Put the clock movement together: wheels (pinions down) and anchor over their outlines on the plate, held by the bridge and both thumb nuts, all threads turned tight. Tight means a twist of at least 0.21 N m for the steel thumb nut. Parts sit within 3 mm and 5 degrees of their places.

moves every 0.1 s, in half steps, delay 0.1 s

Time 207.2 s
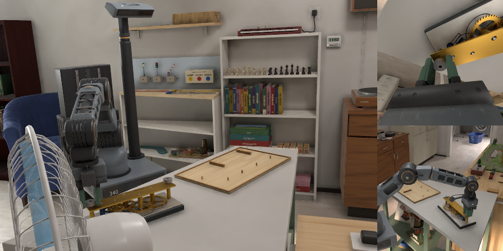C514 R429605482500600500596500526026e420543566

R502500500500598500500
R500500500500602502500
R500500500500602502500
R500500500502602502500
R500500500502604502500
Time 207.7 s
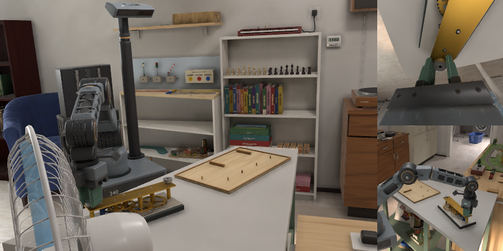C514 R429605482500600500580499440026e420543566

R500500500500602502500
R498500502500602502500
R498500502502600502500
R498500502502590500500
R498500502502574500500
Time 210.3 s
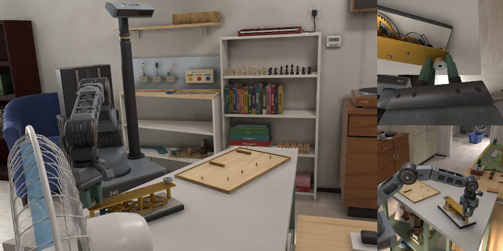C514 R429605482500600499446499416027e420543566

R502500502502500500510
R502500502502500500507
hold
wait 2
R500500502
R500500500500484500500
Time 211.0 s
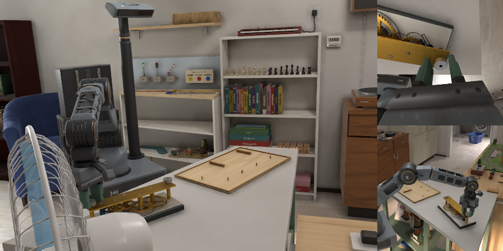C514 R429605482500600500446500416034e420543566

R498500500500456500500
R498500500500436498500
R498502500500430498500
R500502500500444500466
R500500500500472500500
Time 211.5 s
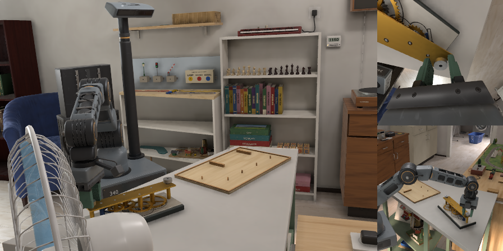C514 R428606482500600500488500401034e420543566

R500500500500492500500
hold
R501500504
hold
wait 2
R502500502500512500500
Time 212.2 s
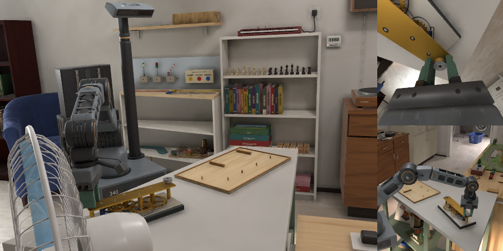C514 R429606482500600500496500400027e420543566

R502500502500524500500
R499500504500530500500
R499500504502528500500
R499500504502522500500
R499500504502516500500
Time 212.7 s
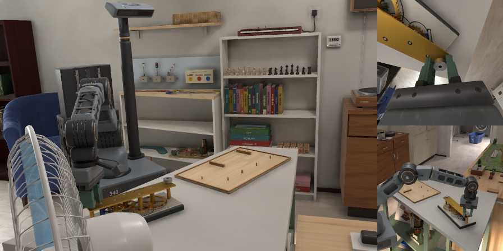C514 R429606482500600499477499403027e420543566

R499500504500512500500
R499500504502512500500
R500500500500500500500
hold
hold
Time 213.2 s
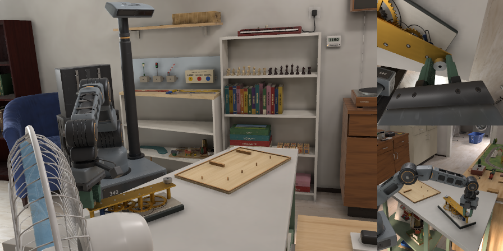C514 R429606482500600499472499404026e420543566

hold
hold
R500500500500508500500
R500500500500518500500
R500500500500524500500
R500500502500524500500
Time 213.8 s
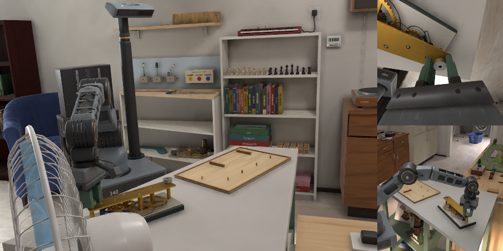C514 R429606482500600499463499407027e420543566

R500500502500518500500
hold
hold
R500500500500506500500
R500500500500512500500
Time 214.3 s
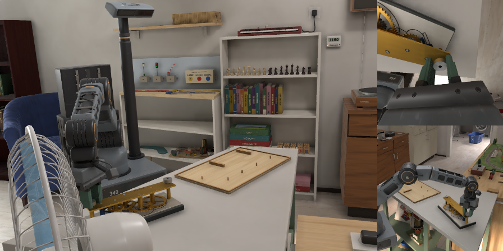C514 R429606482500600499456499410027e420543566

R500500500500516500500
R500500500500516500500
hold
hold
hold
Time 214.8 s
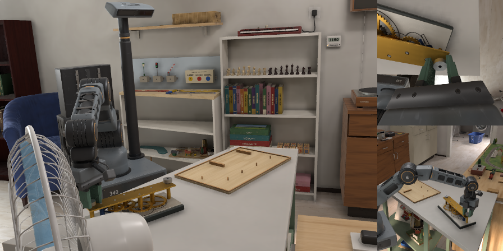C514 R429606482500600499448499415027e420543566

R500498500500510500500
R500498500500516500500
R500498500500520500500
R500500500500518500500
R500500500500512500500
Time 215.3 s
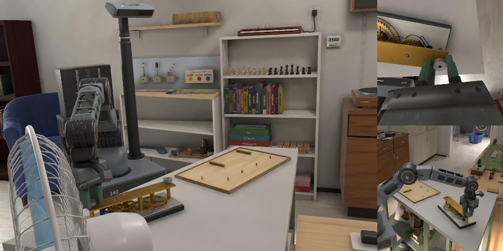C514 R429606482500600499438499421027e420543566

hold
hold
R500500500500500500510
R500500500500500500508
hold
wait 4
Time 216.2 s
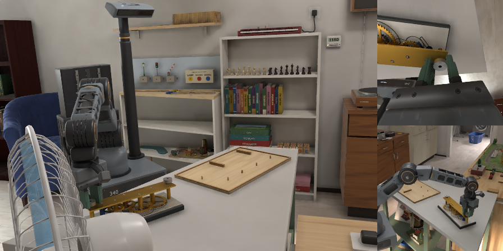C514 R429606482500600499437499423035e420543566

hold
R500500502500496500500
R500500502500472500500
R500498500500446500500
R500498498500430500500
R500500500500432500465
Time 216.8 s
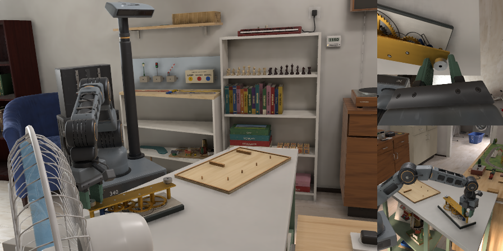C514 R429606482500600499459499409035e420543566

R500500500500456500500
R500500500
hold
hold
hold
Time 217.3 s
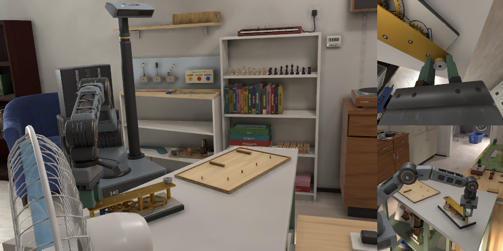C514 R429606482500600499484499401027e420543566

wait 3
R500500500500512500500
R500500500500522500500
R500500500500528500500
R500500500500528500500
R500500500500528500500
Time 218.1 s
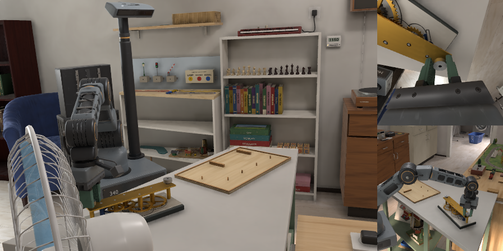C514 R429606482500600499469499405027e420543566

R500500500500528500500
R500500500500498500500
hold
hold
hold
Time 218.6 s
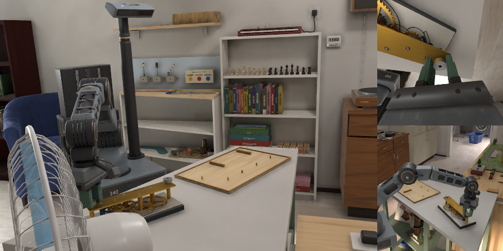C514 R429606482500600499463499407026e420543566

hold
R500500500500508500500
R500500500500518500500
R500500500500526500500
R500500500500526500500
R500500500500516500500
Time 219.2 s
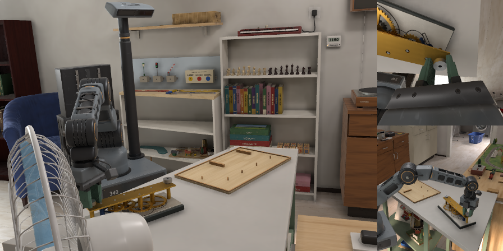C514 R429606482500600499450499413027e420543566

hold
hold
R500500500500508500500
R500500500500516500500
R500500500500518500500
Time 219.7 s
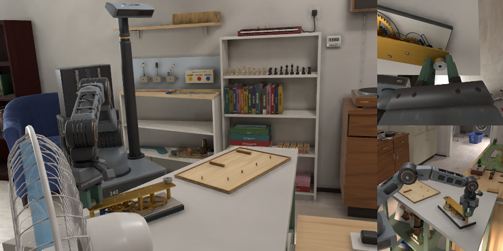C514 R429606482500600499444499417027e420543566

R500500500500518500500
hold
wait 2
R500500500500502500510
R500500500500502500508
hold
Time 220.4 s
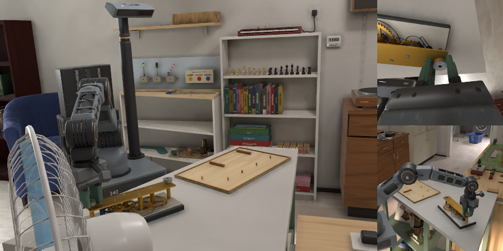C514 R429606482500600499438499422027e420543566

hold
hold
hold
R500500500500484500500
R500500500500456500500
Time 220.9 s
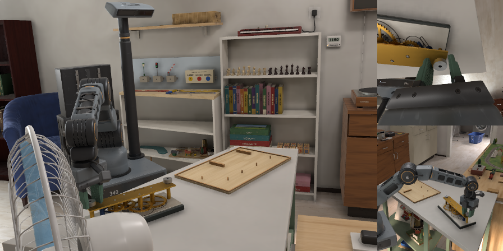C514 R429606482500600499441499420035e420543566

R500500500500436500500
R500500500500428500500
R500500500500444500465
R500500500500472500500
R500500500500492500500
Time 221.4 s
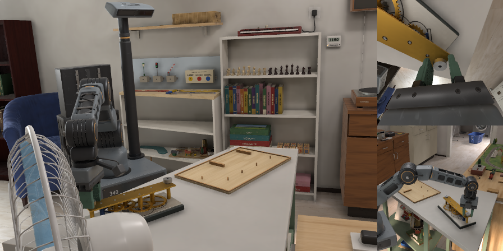C514 R429606482500600499485499401035e420543566

hold
hold
hold
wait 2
R500500500500512500500
R500500500500524500500
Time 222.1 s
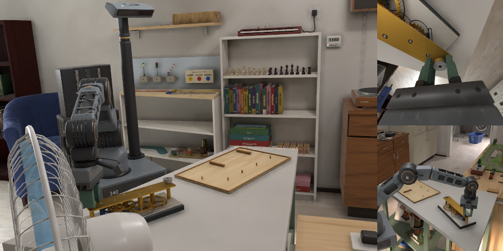C514 R429606482500600499485499401027e420543566

R500500500500528500500
R500500500500528500500
R500500500500528500500
R500500500500530500500
R500500500500496500500
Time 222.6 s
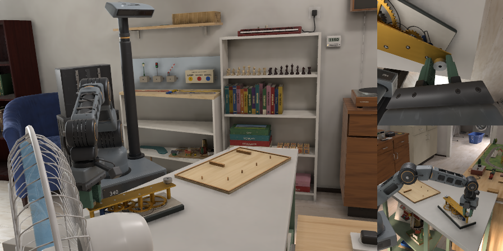C514 R429606482500600499462499408027e420543566

hold
hold
hold
hold
R500500500500506500500
R500500500500514500500
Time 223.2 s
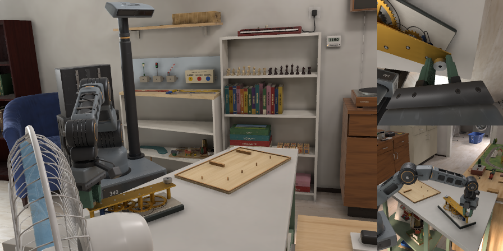C514 R429606482500600499464499407026e420543566

R500500500500520500500
R500500500500520500500
hold
R500500500500506500500
hold
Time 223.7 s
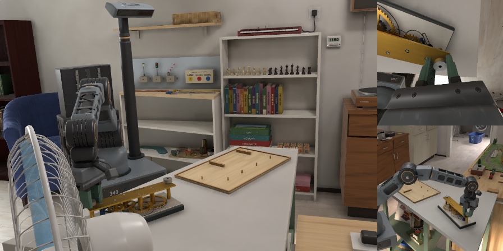C514 R429606482500600499454499411027e420543566

hold
R500500500500502500517
hold
hold
hold
hold
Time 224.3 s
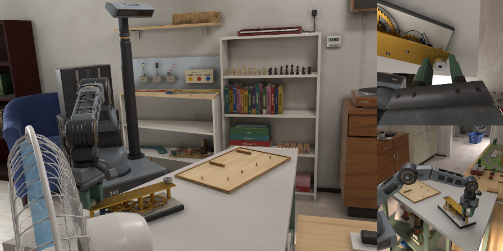C514 R429606482500600499453499412044e420543566

hold
R500498500
R500488500
R500474500498500500500
R499454504492500499500
R499440508484500498500
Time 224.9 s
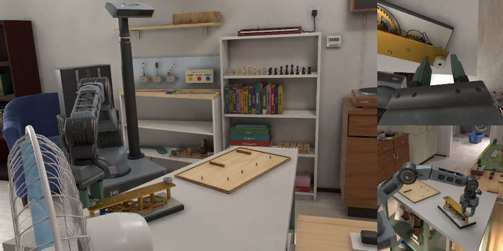C514 R429602482500600498453498412044e420541568

R498440514474500497500
R498448518468500498500
R497456520466500497500
R500462518464500495500
R498466518464500495500
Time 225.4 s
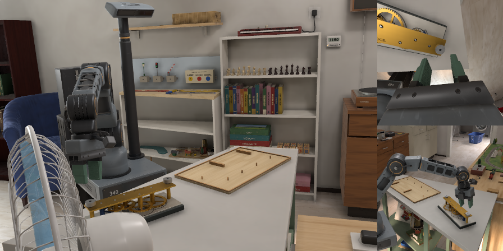C514 R428588486502596472453477415044e418527585

R497464520464500495500
R497464520466500497500
R498466518466500497500
R498472514474500497500
R499480510482500498500
